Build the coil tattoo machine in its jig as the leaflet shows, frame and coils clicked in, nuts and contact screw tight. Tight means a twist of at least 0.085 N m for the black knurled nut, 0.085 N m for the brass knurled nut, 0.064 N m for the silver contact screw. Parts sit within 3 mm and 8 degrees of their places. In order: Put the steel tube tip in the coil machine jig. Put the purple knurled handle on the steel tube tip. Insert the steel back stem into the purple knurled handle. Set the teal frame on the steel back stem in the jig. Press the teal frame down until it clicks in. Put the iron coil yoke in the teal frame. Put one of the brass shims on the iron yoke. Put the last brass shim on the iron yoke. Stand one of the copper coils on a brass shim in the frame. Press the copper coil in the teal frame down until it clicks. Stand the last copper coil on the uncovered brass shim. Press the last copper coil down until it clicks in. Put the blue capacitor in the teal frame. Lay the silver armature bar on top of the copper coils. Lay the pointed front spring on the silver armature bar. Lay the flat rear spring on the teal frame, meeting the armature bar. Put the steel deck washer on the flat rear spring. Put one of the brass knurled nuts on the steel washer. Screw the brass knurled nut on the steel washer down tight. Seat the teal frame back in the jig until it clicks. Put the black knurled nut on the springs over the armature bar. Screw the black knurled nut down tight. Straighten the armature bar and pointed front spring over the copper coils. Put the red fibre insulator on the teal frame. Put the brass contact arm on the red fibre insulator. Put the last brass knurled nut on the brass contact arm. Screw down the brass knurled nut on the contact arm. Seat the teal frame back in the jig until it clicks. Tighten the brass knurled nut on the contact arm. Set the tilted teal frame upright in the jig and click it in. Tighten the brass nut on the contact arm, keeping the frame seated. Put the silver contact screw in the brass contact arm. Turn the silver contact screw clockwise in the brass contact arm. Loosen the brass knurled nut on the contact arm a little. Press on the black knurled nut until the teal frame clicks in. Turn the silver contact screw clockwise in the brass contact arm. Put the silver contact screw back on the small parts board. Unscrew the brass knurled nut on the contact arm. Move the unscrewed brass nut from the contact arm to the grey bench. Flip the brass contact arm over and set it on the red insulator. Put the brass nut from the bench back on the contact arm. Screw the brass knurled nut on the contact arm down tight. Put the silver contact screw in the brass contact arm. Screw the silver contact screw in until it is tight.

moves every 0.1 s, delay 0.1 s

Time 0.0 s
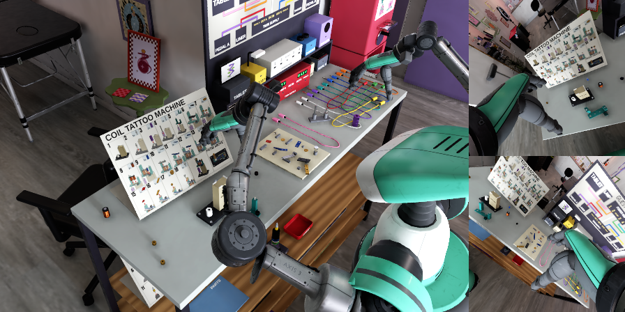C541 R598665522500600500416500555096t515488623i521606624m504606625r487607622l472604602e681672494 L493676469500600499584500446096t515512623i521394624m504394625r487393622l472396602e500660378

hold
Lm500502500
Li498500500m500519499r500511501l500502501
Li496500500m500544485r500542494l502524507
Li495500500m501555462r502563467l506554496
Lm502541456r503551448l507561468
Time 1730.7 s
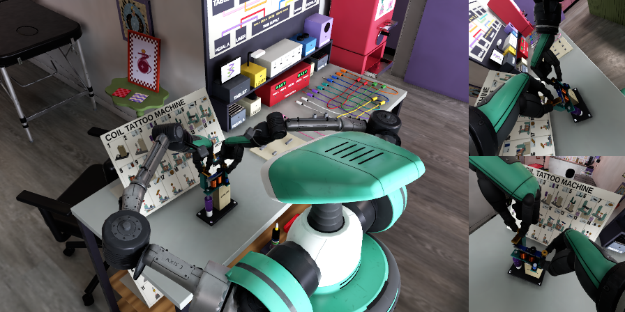C541 R490722497468590469425496566003t515535624i516560626m507544563r490543556l478542551e609690508 L474711487503600502441504419000t512465625i523445626m506455571r490459563l479460557e443669385

Lt491499499i505498500
Lt497502500i502497500
Lt503505500i497494500
Lt509506500i491494500
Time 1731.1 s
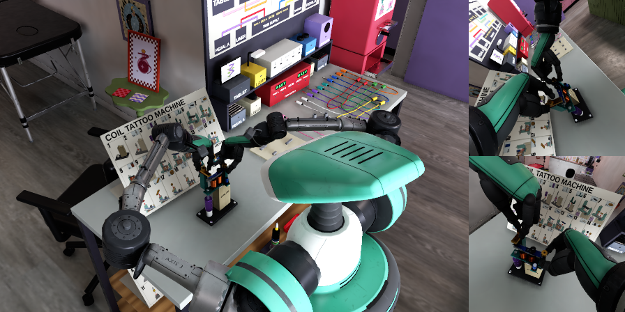C541 R490722497468590469425496566003t516535624i516560626m507544563r490543556l478542551e609690508 L473711487503600503441504419002t504466625i526442626m506455571r490459563l479460557e443669386

Lt512505500i489495500
Lt509501500i492499500
Lt505496499i497505499
Lt501490498i500510498
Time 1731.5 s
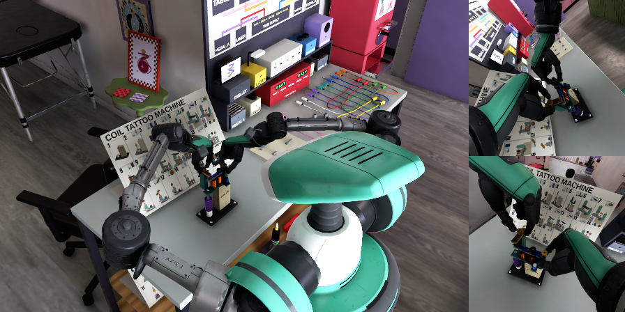C541 R490722497468590469425496566003t516534624i516560626m507544563r490543556l478542551e609690508 L473711487503600503441504419008t516469625i516438626m506455571r490459563l479460557e443669386

Lt500489498i501511498
Lt498491498
Lt498491498i502509498
Lt498491498i503509497
Lt497490498i503510497
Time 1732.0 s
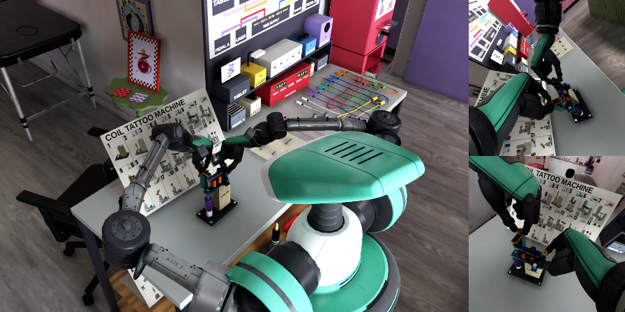C541 R490722497468590469425496566003t516535624i516560626m507544563r490543556l478542551e609690508 L474711487503600503441504419002t515466625i516442627m506455571r490459563l479460557e443669386

Li503510497
Lt496489497i503510497
Lt497488497i503511497
L499500500i502511497
Lt498488498
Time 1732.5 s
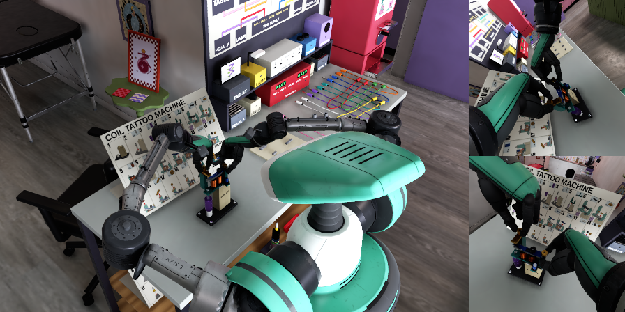C541 R490722497468590469425496566003t516535624i516560626m507544563r490543556l478542551e609690508 L474711487503600503441504419000t512465625i522444627m506455571r490459563l479460557e443669385

Lt497492499i500506498
Lt494496499i502501499
Lt491500499i504497500
Lt493501498i503496500
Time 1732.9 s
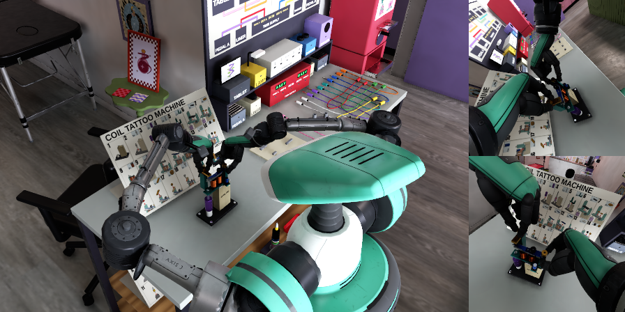C541 R490722497468590469425496566003t515535624i516560626m507544563r490543556l478542551e609690508 L473711487502600503441504419000t508464626i525446626m506455571r490459563l479460557e443669385

Lt500504499i499494500
Lt507506500i494494500
Lt510506500i490495500
Lt499500500i501500500
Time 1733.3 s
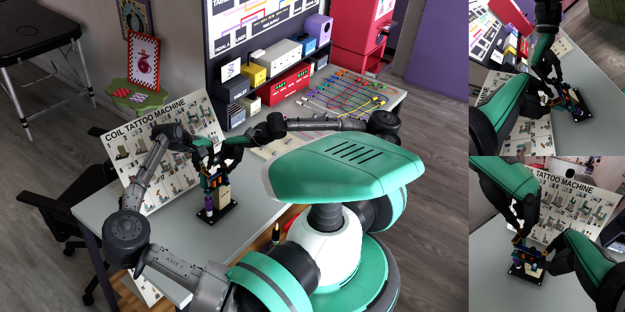C541 R490722497468590469425496566003t516535624i516560626m507544563r490543556l478542551e609690508 L473711487503600503441504419004t506467624i524440626m506455571r490459563l479460557e443669386

Lt499499500i501500500m500500501r500500501l500501501
Lt503500500i497499500m500501503r500500502
Lt507502500i492498500l500500502
Lr500500502l500500501
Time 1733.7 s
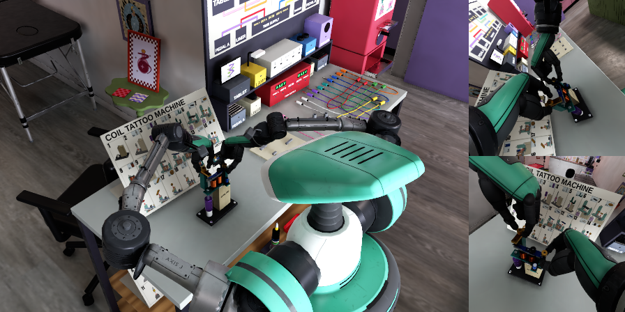C541 R490722497468590469425496566003t516535624i516560626m507544563r490543556l478542551e609690508 L473711487503600503441504419006t509468625i521438626m506456573r490459564l478460558e443669386

Lt503499500i498501500
Lt501502499i499498499l501501501
hold
Lt500502500
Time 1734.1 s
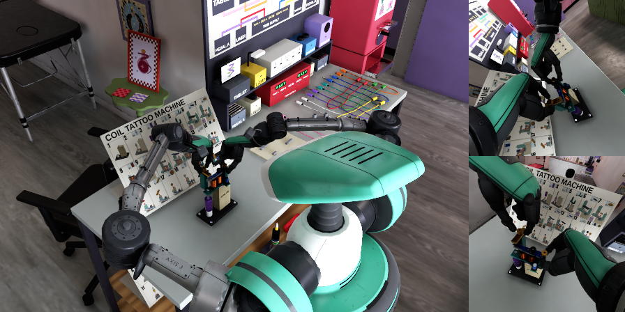C541 R490722497468590469425496566003t516535624i516560626m507544563r490543556l478542551e609690508 L473711487503600503441504419008t515469625i515437626m506456574r490459566l478461559e443669385

Li500499500
L500500500500499500500
L500500500500498500500
L500500500500497500500
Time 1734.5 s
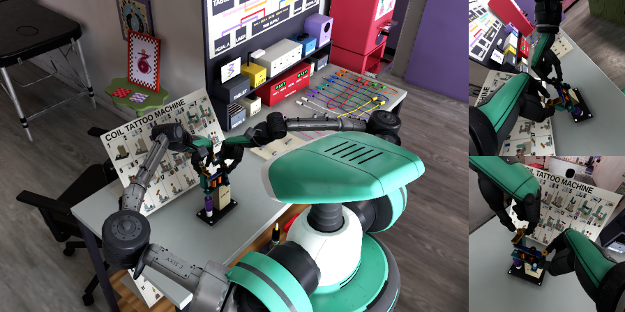C541 R490722497468590469425496566003t516535624i516560626m507544563r490543556l478542551e609690508 L473711487503600503442504419011t515471624i515435625m506456575r490459566l479461560e443669385

L500500500500497500500
L500501499500497500500
L499501499500497500500
hold
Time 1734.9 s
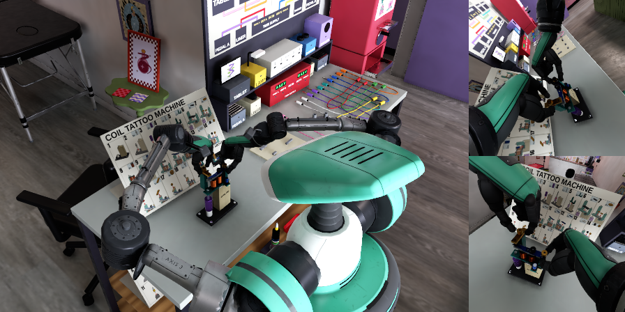C541 R490722497468590469425496566003t516535624i516560626m507544563r490543556l478542551e609690508 L473712487502600503445504416010t515471624i515435625m506456575r490459566l479461560e443669385

hold
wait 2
L501500501
hold
hold
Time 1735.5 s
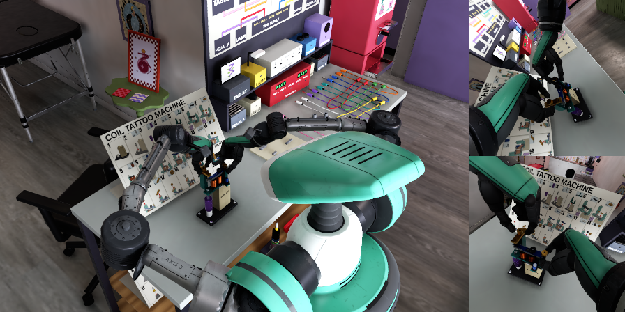C541 R490722497468590469425496566003t516535624i516560626m507544563r490543556l478542551e609690508 L474712487502600503446504416010t515471624i515435625m506456575r490459566l479461560e443668385

hold
Rt501518493i503482493 L499499499
hold
hold
hold
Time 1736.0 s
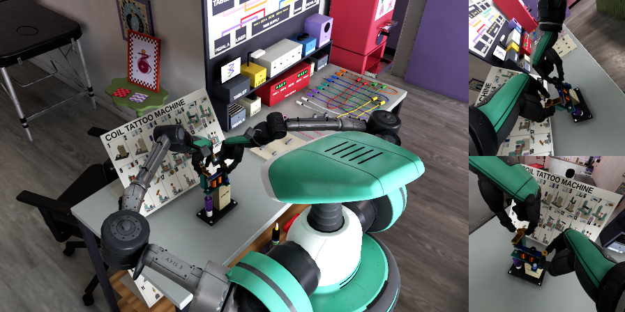C541 R490722497468590469425496566003t515534624i516559626m507544563r490543556l478542551e609690508 L473712487502600503446504416010t515471624i515435625m506456575r490459566l479461560e443668385

L500500500500499500500t500497500i500502500
Lt500495500i500504500
Lt500495500i500504500
Lt500495500i500504500
Lt500495500i501504500
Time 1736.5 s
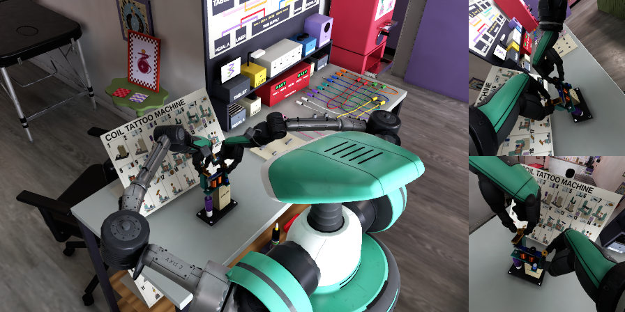C541 R490722497468590469425496566003t515534624i516559626m507544563r490543556l478542551e609690508 L473712487502600503447504415004t515467625i515439625m506456574r490459566l479461560e443668384

Lt500500499i501505500
Lt500496499i500503499
Lt501492497i501506497m500500497r500500498l500500498
Lt501489497i501507497r500500497
Li501507498m500500497l501500497
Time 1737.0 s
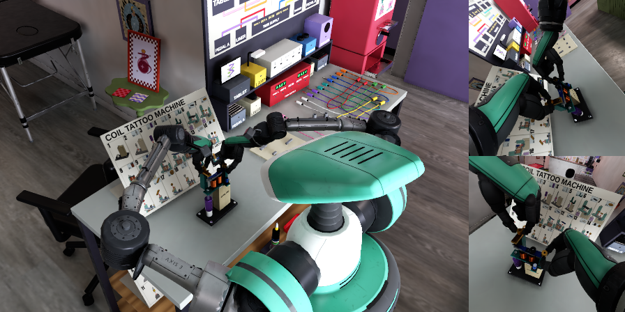C541 R490722497468590469425496566003t515534624i516559626m507544563r490543556l478542551e609690508 L473712487502600503447504415003t515466625i516441625m506456574r490459566l479461559e443668384

Lm500500497r500500497
Li501508498m500500497r500500497l501499497
Lm500500497r500500497
hold
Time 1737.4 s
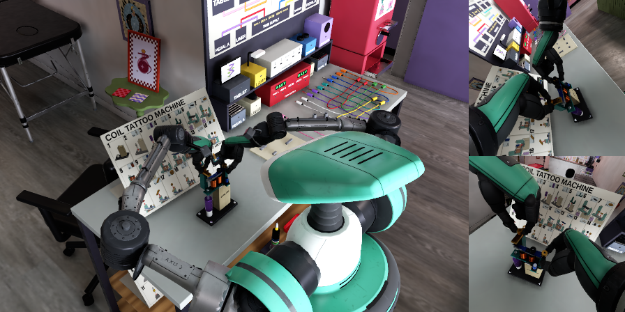C541 R490722497468590469425496566003t515534624i516559626m507544563r490543556l478542551e609690508 L473712487502600503447504415002t515465624i516441625m506456570r490460562l479461556e443668384

Lm500500497r500500497l500500498
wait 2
Lt502481493i503517493m500500498r500499499l500499499
Lt504467485i506530484
Lt506459477i508538476
Lt507459476m500500498r499499499l500499499
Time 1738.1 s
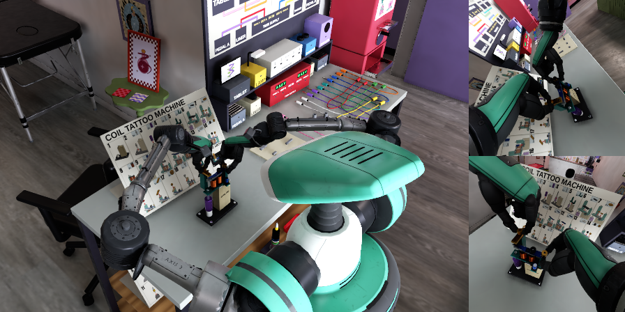C541 R490722497468590469425496566003t515534624i516559626m507544563r490543556l478542551e609690508 L473712487502600503447504415000t515464624i516442625m507456565r490459558l479459552e443668384

Lt507459476i508538476
Lr500499498
Lm500499499
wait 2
L500499500500506500500
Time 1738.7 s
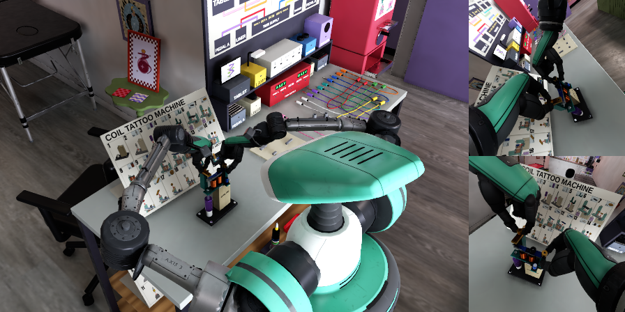C541 R490722497468590469425496566003t515534624i516559626m507544563r490543556l478542551e609690508 L473712487502600503447504415000t515463624i516442625m507455563r490458556l478458551e443668384

L500499500500512500500
L500500500500510499500
hold
hold
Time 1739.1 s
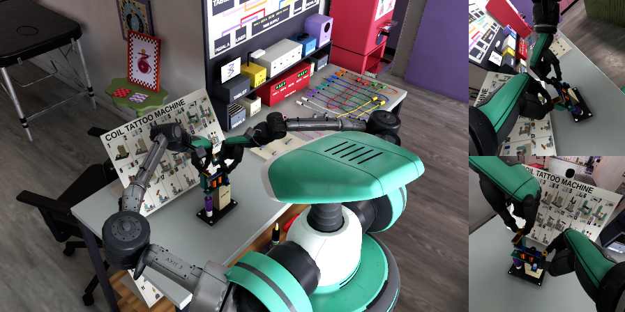C541 R490722497468590469425496566003t515534624i516559626m507544563r490543556l478542551e609690508 L473712487503600503438504421000t516463624i516442625m507455563r490458556l478458551e443671386

L500499500500506500500
L500499500500511500500
L500500500500510500500
hold
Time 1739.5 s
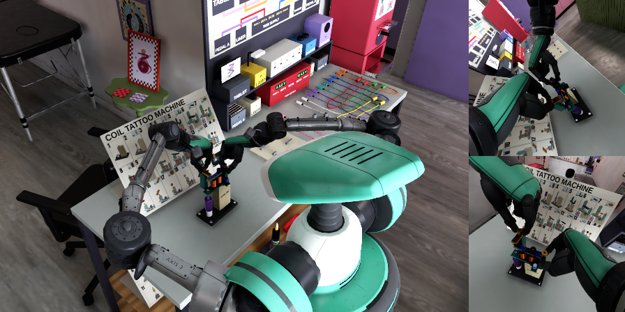C541 R490722497468590469425496566003t515534624i516559626m507544563r490543556l478542551e609690508 L473712487504600502432504426000t517463624i516442625m507455563r490458556l478458551e443672388

hold
Lt503461477i509539475r499499499
hold
L500499500500503501500
L500499500500509501500e504499509
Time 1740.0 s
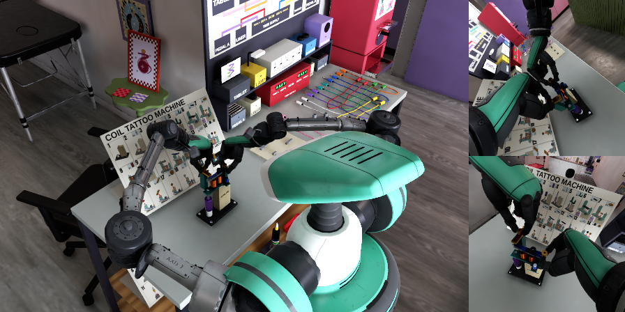C541 R490722497468590469425496566003t515534624i516559626m507544563r490543556l478542551e609690508 L473712487504600502429504429000t518463624i516442625m507455563r490457556l478458551e443673389

Rt503518494i503483494 L500499500500511500500
hold
Lt501461478
hold
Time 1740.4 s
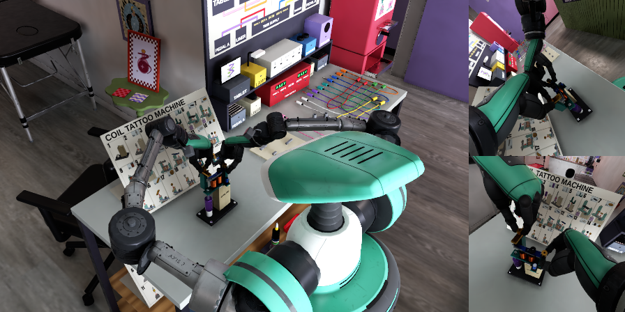C541 R490722497468590469425496566003t516534624i516559626m507544563r490543556l478542551e609690508 L473712487504600502422504437000t519463624i516442625m507455563r489457556l478458551e445674391

hold
L500500500500506500500
L500500501500511500500
L500500501500510500500
L501500500
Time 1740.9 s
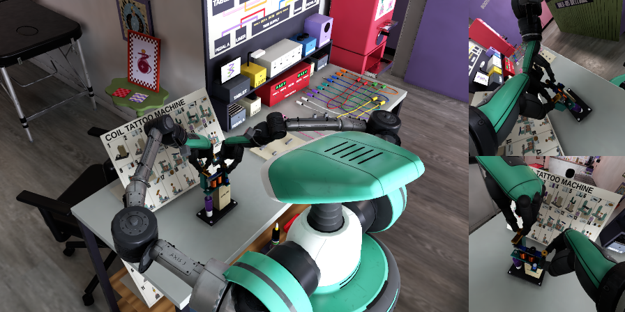C541 R490722497468590469425496566003t516534624i516560626m507544563r490543556l478542551e609690508 L473712487504600501416504445000t519463624i516442625m507455563r489457556l478458551e446675394

Lt499461478i509540474
hold
hold
L500500500500506500500
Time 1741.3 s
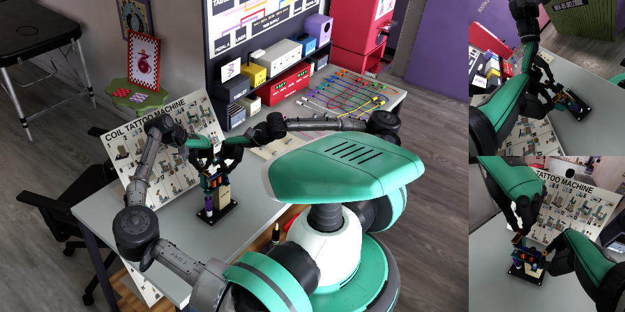C541 R490722497468590469425496566003t516534624i516560626m507544563r490543556l478542551e609690508 L473712487504600502416504446000t518463624i516442625m507455563r489457556l478458551e446675394

L500500500500511500500
L500500501500510500500
hold
L500500500
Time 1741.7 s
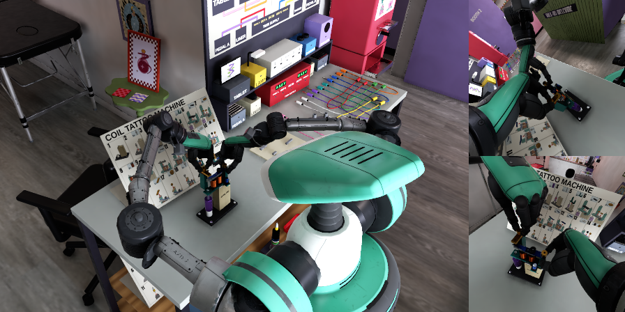C541 R490722497468590469425496566003t516534624i516560626m507544563r490543556l478542551e609690508 L473712487504600501410504456000t518463624i516442625m507455563r489457556l478458551e448676397

hold
Lt507464480
L499499498500500500500t510481488i503515490
Lt510485492i501504499
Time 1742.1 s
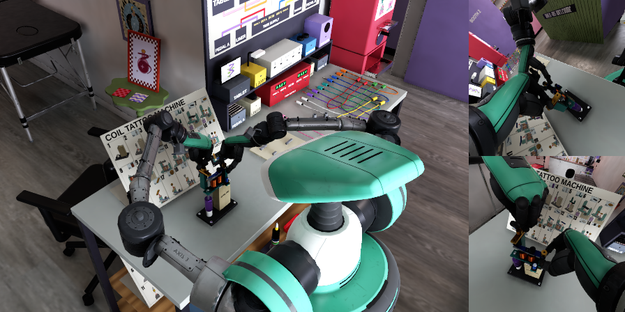C541 R490722497468590469425496566003t516534624i516560626m507544563r490543556l478542551e609690508 L473712488504600501410504456000t510441613i521469611m507453562r489457556l478458551e448676398

L500499501t509486492i501505498
Li502507495
L500500500i502508494
hold
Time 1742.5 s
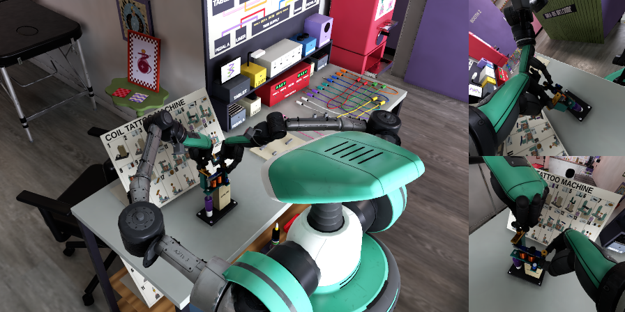C541 R490722497468590469425496566003t516534624i516560626m507544563r490543556l478542551e609690508 L473712488504600501410504456000t511440614i521469613m506453563r489457556l478458551e448676398

hold
Lt507487493i502507494
Lt506492497i502502497m500501500r500500501
L500500499t502507505i499486505m500503505l501501504
L500500498t498524510i496471510m500504509r500502505l501502507
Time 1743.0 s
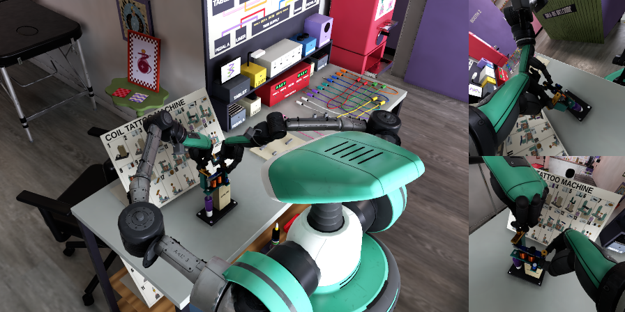C541 R490722497468590469425496566003t516534624i516560626m507544563r490543556l478542551e609690508 L473712488504600501410504456000t511441615i521468612m506453563r490457556l478458551e448676398

Lt498528511i496469511m500502507r500502509l500501504
Rt500518494i503482493 Lt499527509i498473509
L499504500499500500500t502520506i498479507m500500504r500501505l500500502
Lt506508501i498480506l500500502
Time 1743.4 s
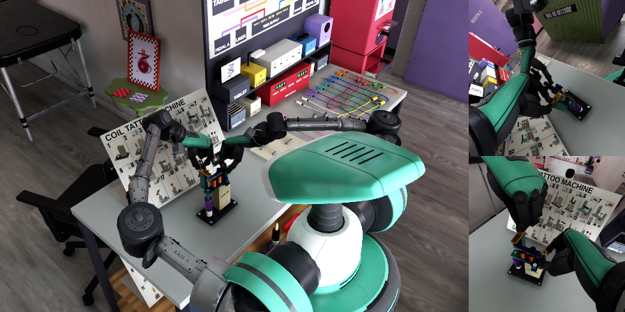C541 R490722497468590469425496566003t516535624i516560626m507544563r490543556l478542551e609690508 L472711487504600502411504456000t508468626i519450618m506455571r490459565l478460556e448676397

Lt505502500i496478508
Lt504499499i494475509l501500501
L502506501i495475508
Lt501499499i494475507
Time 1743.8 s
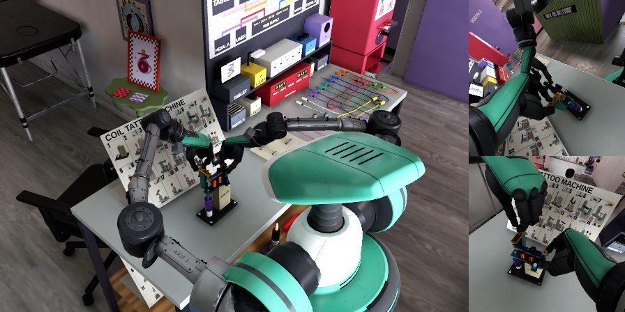C541 R490722497469590469425496566002t515535624i516560626m507544563r490543556l478542551e609690508 L472710487504600501410504456005t514471626i517447620m506456574r490460566l478460559e448675397

Lt501500499i494474506l500501501
L503507502i494473505
L503505502
L504503502i493472505
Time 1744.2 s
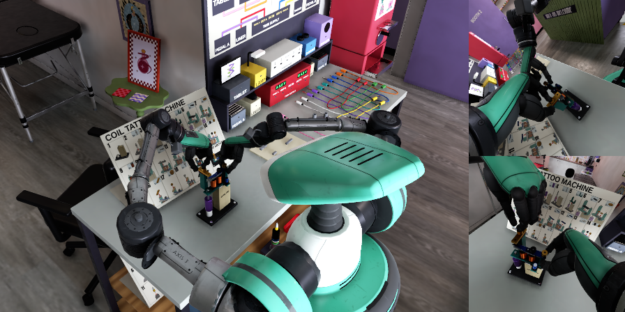C541 R490722497469590469425497566002t515535624i516560626m507544563r490543556l478542551e609690508 L472710486504600501411504456005t515471625i517446621m506456574r490460566l478461560e448675397

L504502503i493472505
L504502502
L501498500i500507499
L499495498i502515498
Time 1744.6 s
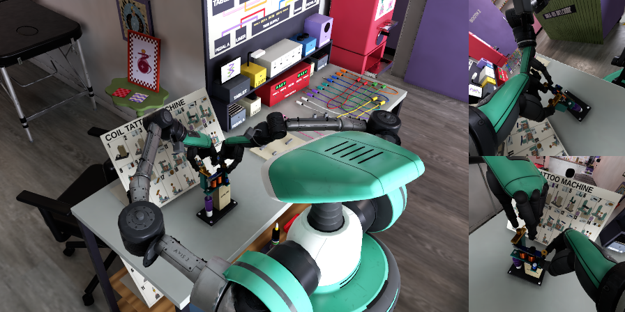C541 R490722497468589468425497566002t516535624i516560626m507544563r490543556l478542551e609690508 L473710487504600501410504456019t515471625i513418626m506456574r490460566l478461560e448676398

L499495499i502515498
L500496499
L501497500
L500498499
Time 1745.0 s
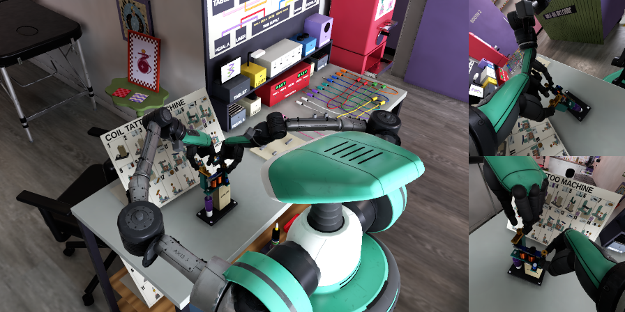C541 R490722497468590469425496566002t516535624i516560626m507544563r490543556l478542551e609690508 L473709487504600501410504456011t515471625i515434624m506456574r490460566l478461560e448675397

hold
hold
hold
L500500500500497500500
L500500500500494500500
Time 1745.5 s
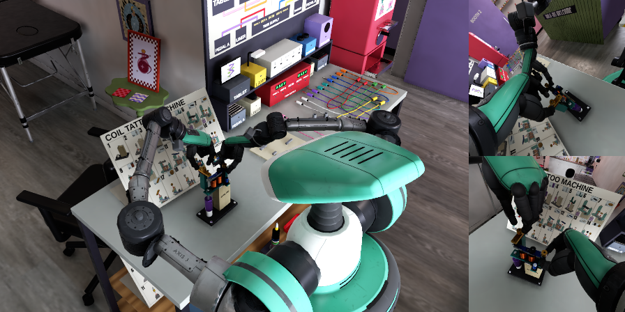C541 R490722497468590469425496566002t515535624i516560626m507544563r490543556l478542551e609690508 L473708487504600501410504456011t515471625i515434624m506456574r490460566l478461560e448675397

L500500499500492500500
L500499499500492500500
L500499499500492500500
L500499500500492500500
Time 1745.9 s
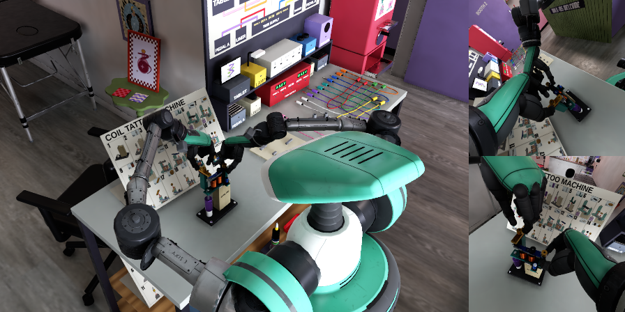C541 R490722497468590469425496566003t515535624i516560626m507544563r490543556l478542551e609690508 L473709487504600501415504447011t515471625i515434624m506456574r490460566l478461560e446674395

L500500500500492500500
L500500500501492500500e497493493
L501500499501492500500
L500499499500492500500
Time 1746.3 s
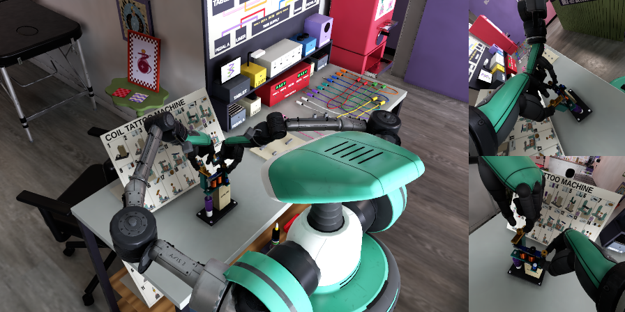C541 R490722497468590469425496566003t515535624i516560626m507544563r490543556l478542551e609690508 L473709487504600502421504438011t515471625i515434624m506456574r490460566l478461560e445673392

L500501499500492500500
L500500500500492500500
L500500500500492500500
L500499499500492500500
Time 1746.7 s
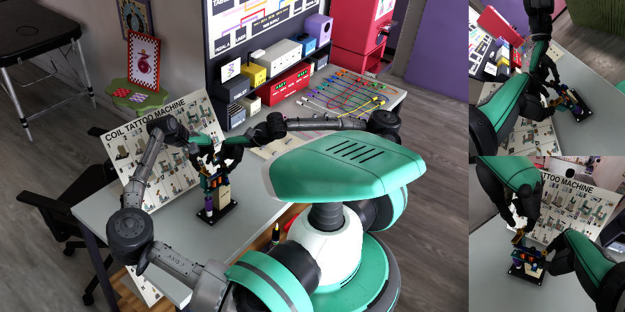C541 R490722497468590469425496566003t515535624i516560626m507544563r490543556l478542551e609690508 L473709487503600502429504430011t515471625i515434624m506456574r490460566l478461560e444671389

L500499499500492500500
L501500499500493500500
L500500500500493500500
L500500500501492500500
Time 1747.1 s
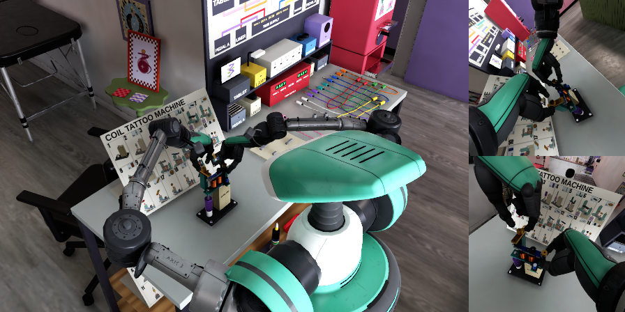C541 R490722497468590469425496566003t515535624i516560626m507544563r490543556l478542551e609690508 L473709487503600502437504422011t515471625i515434624m506456574r490460566l478461560e443670387

L500500499501492500500
L501500499500493500500
L500500499500494500500
L500500500500495500500
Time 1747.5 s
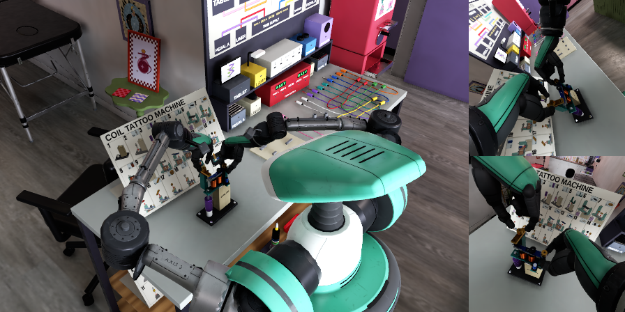C541 R490722497468590469425496566003t515535624i516560626m507544563r490543556l478542551e609690508 L473709487503600503445504416011t515471625i515434624m506456574r490460566l478461560e443669385

L500500500500496500500
L500499500500496500500
L500499500500496500500
L500500499500496500500
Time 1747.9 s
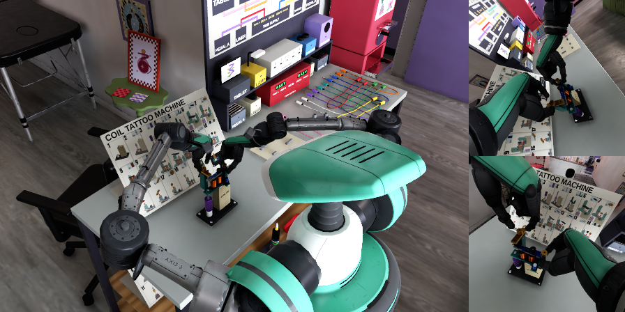C541 R490722497468590469425496566003t515535624i516560626m507544563r490543556l478542551e609690508 L473709487502600503452504413011t515471625i515434624m506456574r490460566l478461560e443667384

L500502499500497500500
L500503499500497501500
L500505500e501496499
L500507500
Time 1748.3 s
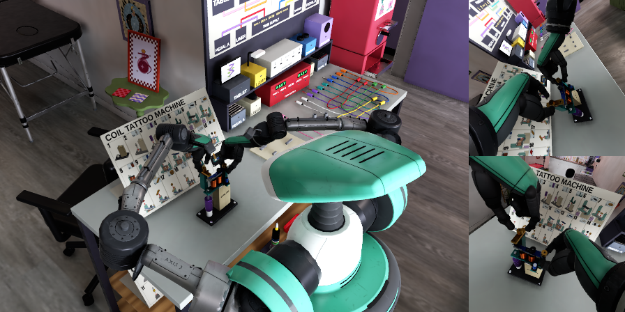C541 R490722497468590469425496566003t515535624i516560626m507544563r490543556l478542551e609690508 L473710487502600503456503410011t515471625i515434624m506456574r490460566l478461560e443666383

L500507500
hold
hold
hold
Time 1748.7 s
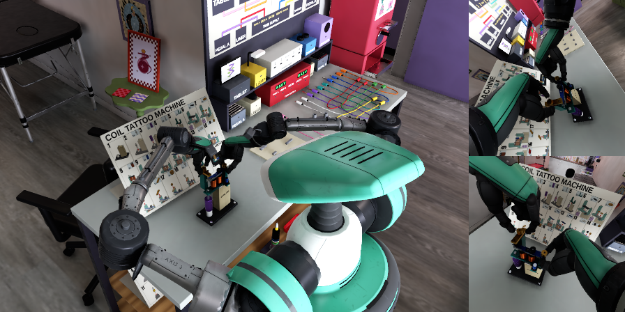C541 R490722497468590469425496566003t515535624i516560626m507544563r490543556l478542551e609690508 L473712487501600503456503410011t515471625i515434624m506456574r490460566l478461560e443666383

L500499499t500494500
hold
L500500499t500494500
L500500499t500498500
Lt500499499
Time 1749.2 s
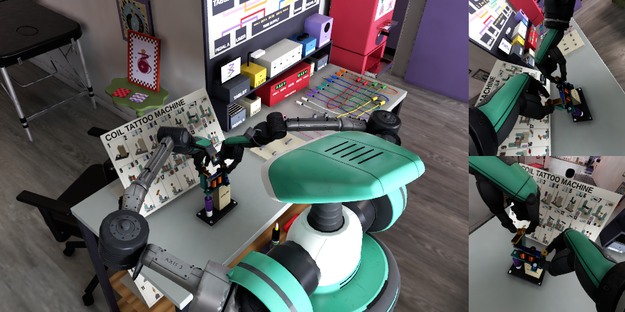C541 R490722497468590469425496566003t515535624i516560626m507544563r490543556l478542551e609690508 L473712487501600503456503410006t515466625i515434624m506456574r490460566l478461560e443666383

Li500498499
Lt501493498i501500499m500500499r500500499l501500499
Lt501489497i501504498m500500497r500500497l501500497
Lt501489497
L501499500i500504499m500500497r500500497l501500497
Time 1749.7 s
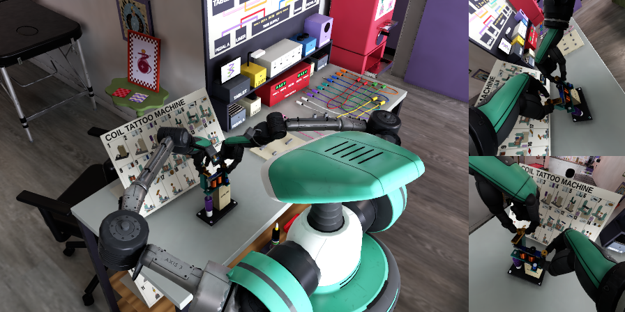C541 R490722497468590469425496566003t515535624i516560626m507544563r490543556l478542551e609690508 L473712487501600503456503410004t515465624i516435623m506456573r490460565l479461558e443666383

Lm500500497r500500497l501499497
Lm500500497
Li500501501m500500497r500500497l500500498
Lm500500497r500499497l500500498
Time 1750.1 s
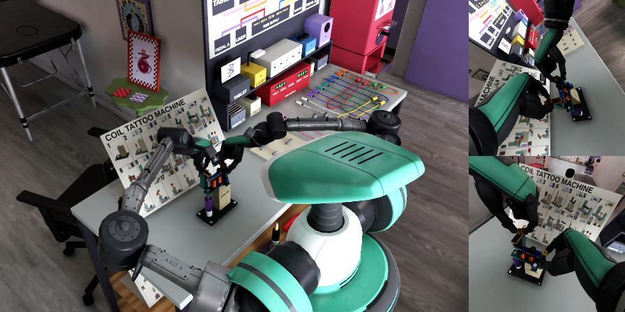C541 R490722497468590469425496566003t515535624i516560626m507544563r490543556l478542551e609690508 L473712486501600503456503410002t515463624i516437622m506456569r490460561l479460555e442666382

Lm500500497l500500498
Lm500500497r500499497l500499498
Lm500500497r500499498
Lm500499498l500499499
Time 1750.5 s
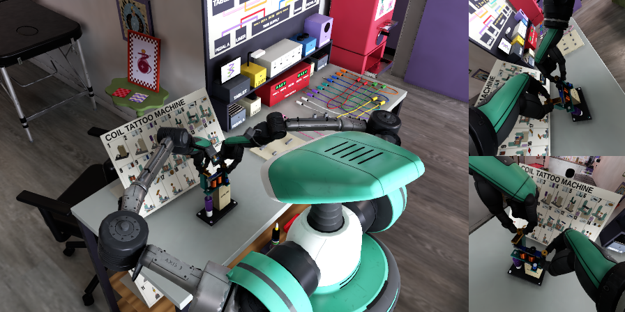C541 R490722497468590469425496566003t515535624i516560626m507544563r490543556l478542551e609690508 L473712486501600503456503410002t515463624i516437623m506456565r490460558l479460552e442666382

Lr500499499l500499499
Lm500499499r500499499
L500500500i500502500
Lr499499499
Rt502517494 Lr499499499
